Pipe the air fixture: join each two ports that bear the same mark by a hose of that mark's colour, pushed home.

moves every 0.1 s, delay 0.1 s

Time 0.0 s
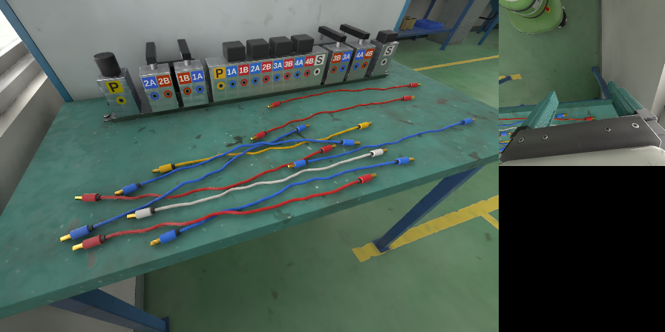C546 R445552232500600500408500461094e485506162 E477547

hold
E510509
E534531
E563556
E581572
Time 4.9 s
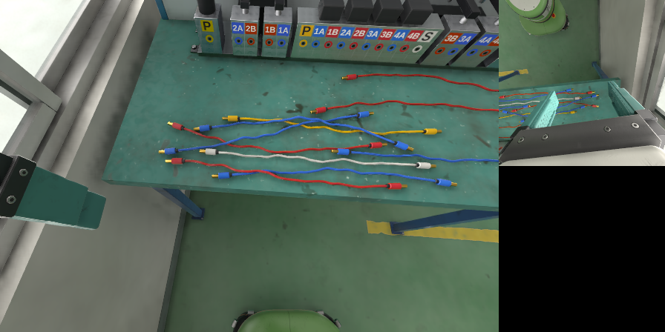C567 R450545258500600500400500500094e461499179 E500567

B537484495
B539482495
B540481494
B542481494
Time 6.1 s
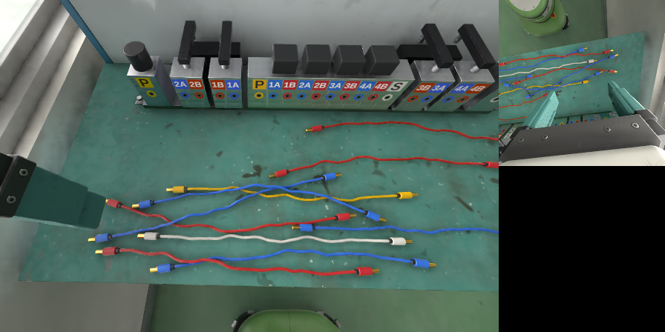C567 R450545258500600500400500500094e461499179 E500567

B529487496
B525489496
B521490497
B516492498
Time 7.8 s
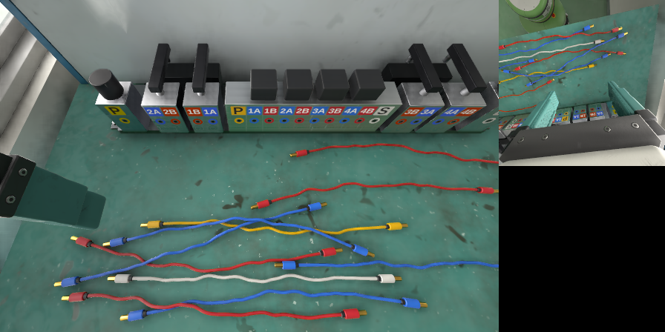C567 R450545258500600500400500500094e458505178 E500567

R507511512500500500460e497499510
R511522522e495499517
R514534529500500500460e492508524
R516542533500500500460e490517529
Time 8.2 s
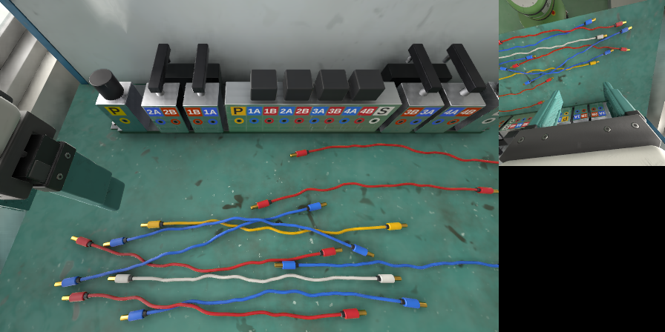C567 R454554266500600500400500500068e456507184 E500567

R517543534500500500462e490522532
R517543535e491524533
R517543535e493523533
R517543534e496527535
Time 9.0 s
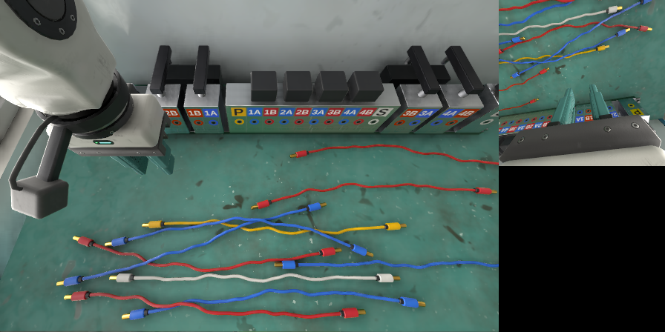C567 R461574281500600500400500500030e452518199 E500567

hold
R500499499
R503506507
R506515515
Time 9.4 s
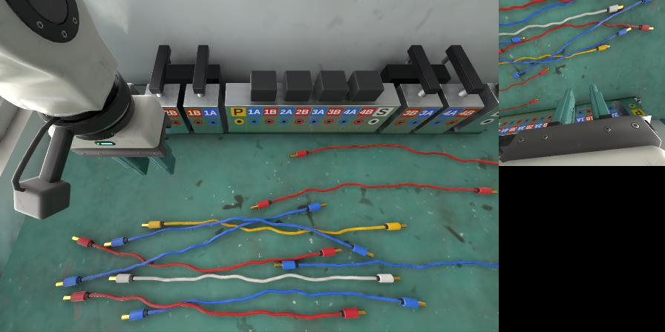C567 R461575282500600500400500500030e452518200 E500567

R509527523
R512537529
R513543532e502538534
R513543532e504537533
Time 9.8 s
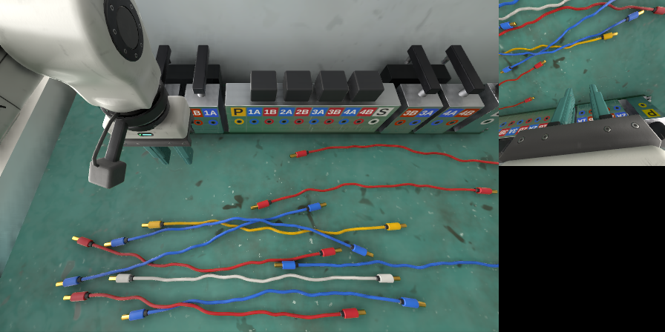C567 R466589293500600499400500500030e452529212 E500567

R512539529e505526529
R509533524
R506520514
hold
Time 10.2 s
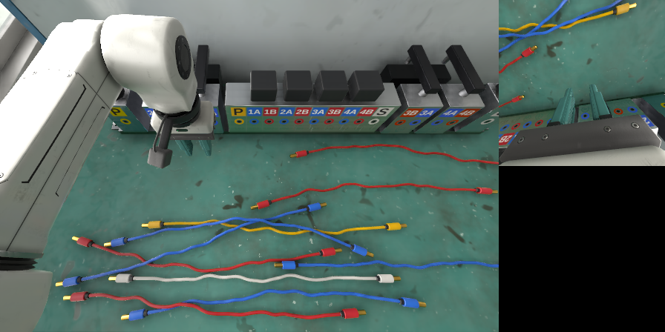C567 R470603303500600499400500500030e454537222 E500567

hold
hold
hold
hold
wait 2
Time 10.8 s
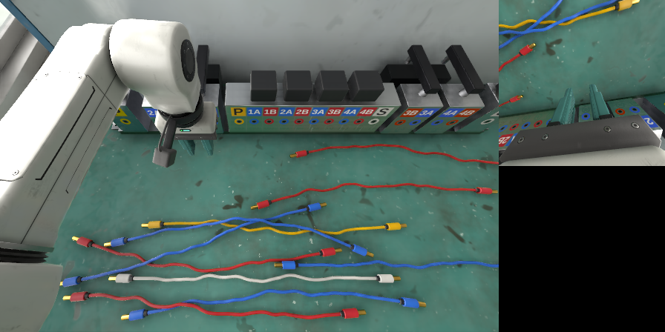C567 R470603303500600500400500500030e454537222 E500567

R499499499
hold
R500499500
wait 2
R503499498500495500500
R507498496500490501500
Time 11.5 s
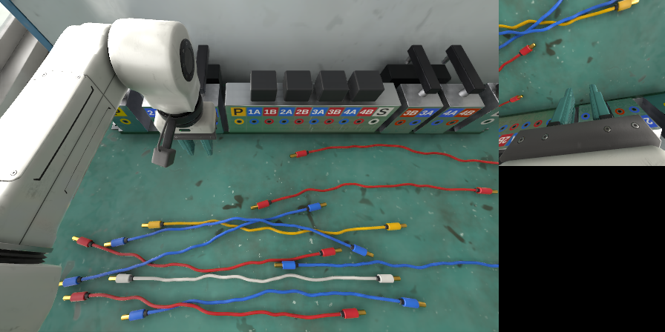C567 R470602303500600500400500499030e454537222 E500567

R510501493500486501500
R512505492500482502500
R513508491500480502500
R514508492500480501500
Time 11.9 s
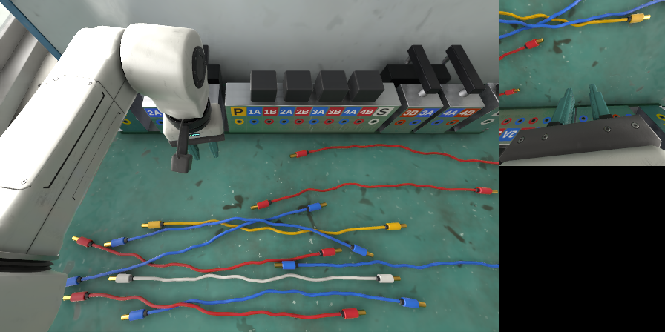C567 R474604300498600500403498477030e454539220 E500567

R514508492500481501500e501505499
R514508491500481501500
R513507491500480502500
R513507491500480502500
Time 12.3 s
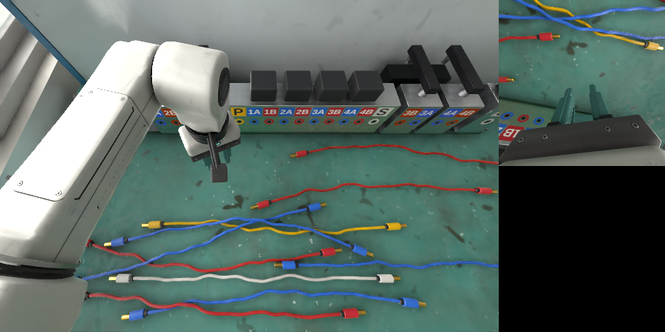C567 R480607297496600499413496450030e455542219 E500567

R513508492500480502500
R514508492500480501500
R513507491501480501500e502508498
R513507491501480502500
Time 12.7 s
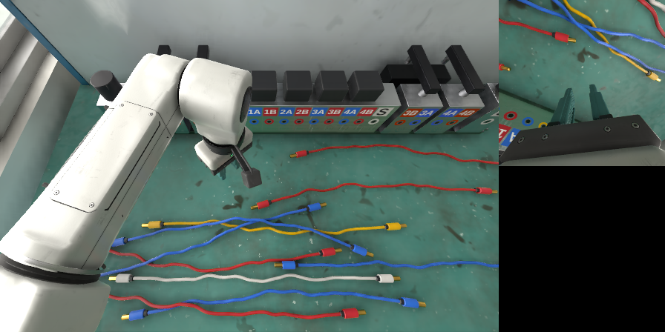C567 R485611293494600498432495427030e456546219 E500567

R513508491501481502500
R514508492501481502500
R514507492501480502500
R514507492501480501500
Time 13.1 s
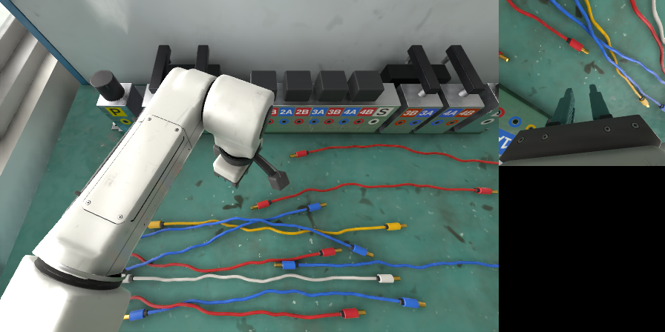C567 R491614289492600498455494411030e457551218 E500567

R513508492501480502500
R513508491501481502500e504511500
R514507491501481502500e504511500
R513507491502480502500e505513499
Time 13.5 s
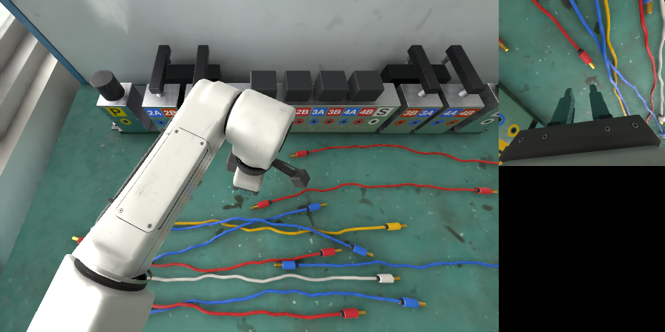C567 R496617286490599497482495402030e459557218 E500567

R514508492502480502500
R513508492502480502500
R513507492502481502500
R512507492501482502500
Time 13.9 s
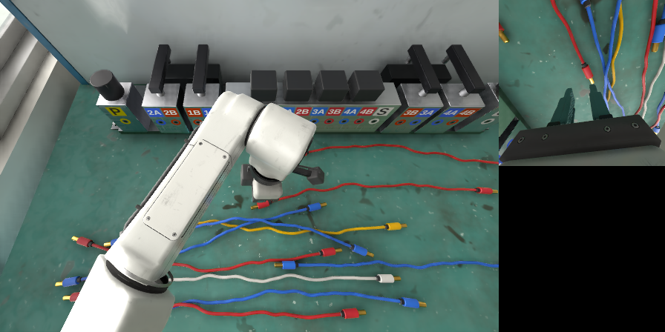C567 R502620282488599496512498401030e462564217 E500567

R511510493501485502500
R508511495501489501500
R504508497501494501500
hold
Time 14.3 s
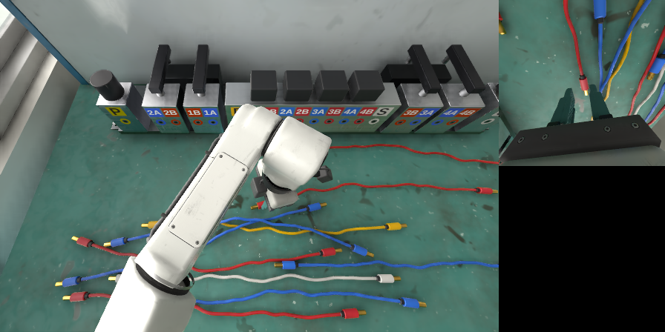C567 R506624280487599496531500405030e464569216 E500567

hold
hold
R500509498
R499518497500501499500e502503494
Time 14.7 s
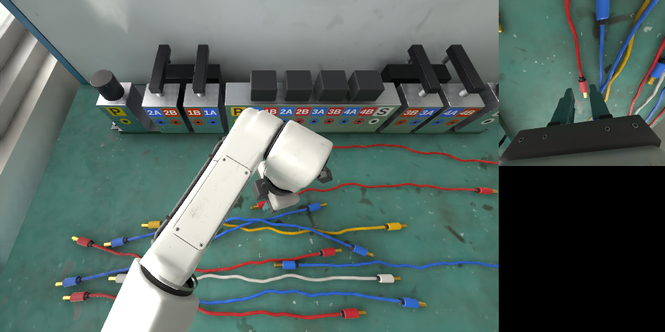C567 R506625280486599496532500405030e465570216 E500567

R499520498
R500517499
R501510499
hold
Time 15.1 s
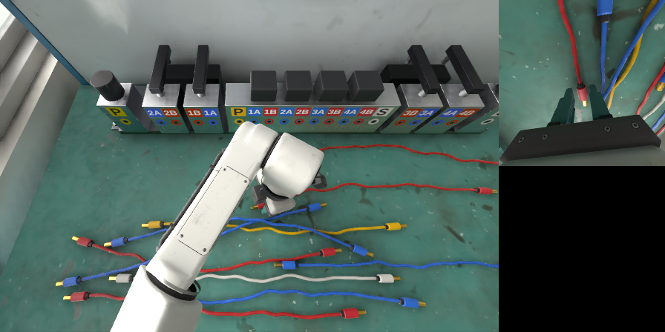C567 R506633279487599496531500405030e466572214 E500567

R500500500
R500500500500500500470
hold
hold
hold
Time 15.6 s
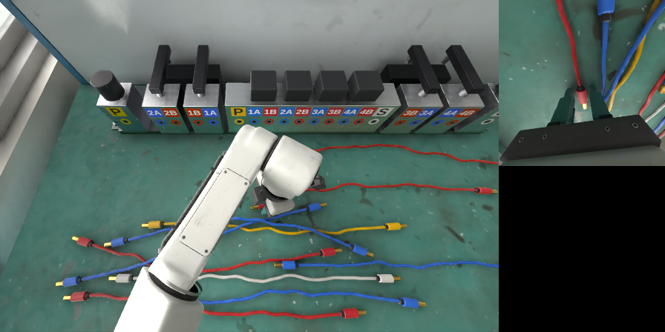C567 R506633279487599496531500405029e466572214 E500567

hold
hold
hold
hold
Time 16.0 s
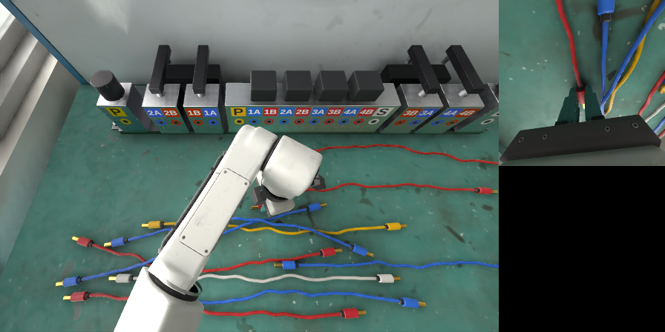C567 R506633279487599496531500405015e466572214 E500567

R500497500
R498486501500502500500
R495476503500505499500
R489476507500510499500
R484484511499515498500
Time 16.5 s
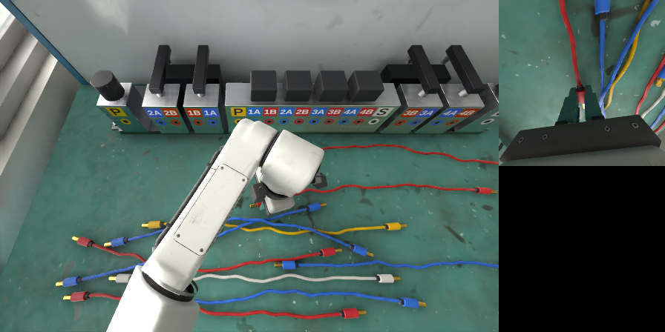C567 R504627280488599497526500403015e463567214 E500567

R480490512499518498500e489478502
R479493513500519498500
R479494513500520499500
R479495513500520499500
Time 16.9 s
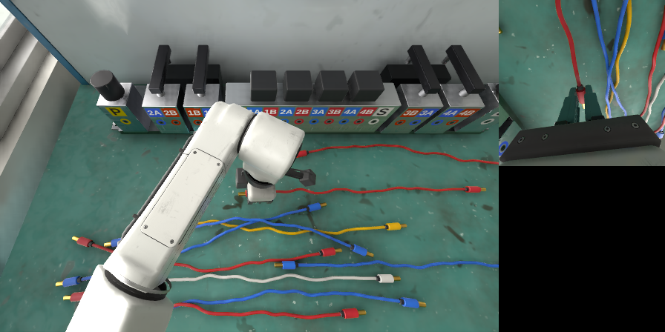C567 R496623285490599499500499400015e460559215 E500567

R479495513500519499500
R479495512500519499500
R479494512501519499500
R480494513501519499500
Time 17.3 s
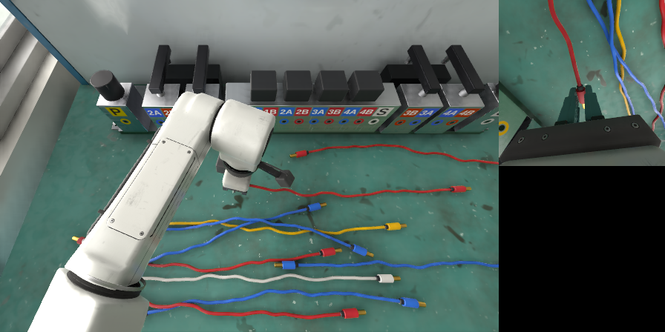C567 R487621291491600501472499404015e458554215 E500567

R479494513501519499500e496486503
R480495513500520499500
R479494512500520500500
R480494513501519500500
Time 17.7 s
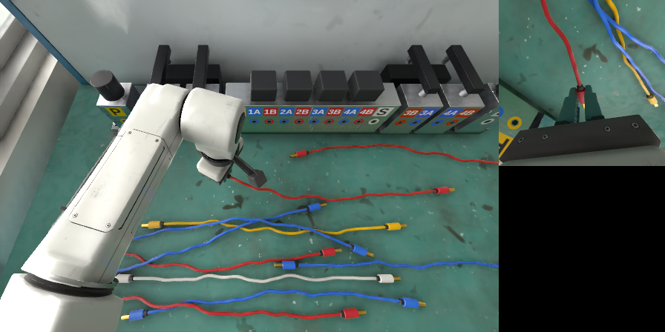C567 R477618297493600504443500418015e456549216 E500567

R479494513501519500500
R479495513501519500500
R479495512501519500500
R479494512501520500500e498490504
